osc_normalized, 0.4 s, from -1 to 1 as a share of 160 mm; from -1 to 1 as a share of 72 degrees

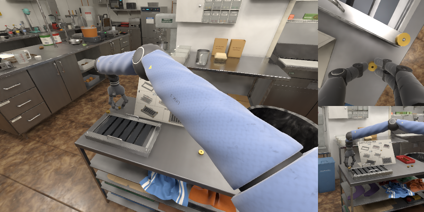R 1004 144 38, 0 0 -100, 11 99 0, 16, tips 0 -19 176, 15 17 177, -15 21 178. Head -9 35. Camera 146 -14 634, 80 -12 -58, -15 -99 0

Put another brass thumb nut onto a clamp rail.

[-0.093, 0.053, 0.276, 0.001, -0.003, 0.195, 0.99, 0.000, 0.000, 0.000, 0.000, 0.000, 0.000, 0.000, 0.000, 0.000, 0.000, 0.000]
